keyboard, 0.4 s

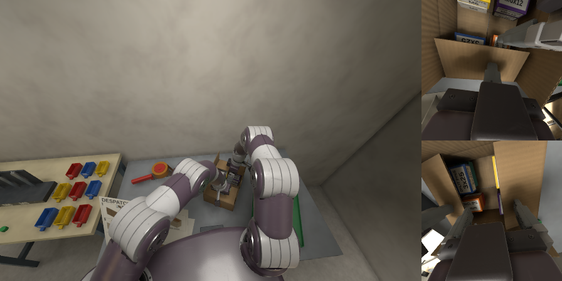R 124 822 491, -13 99 -5, 37 9 92, 94. L 69 835 388, 18 97 16, 92 -10 -38, 0. Base. Camera 961, 0 73 68, 100 0 0

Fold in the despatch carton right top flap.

R> a5 f30 s14 L> d2 f10 w3
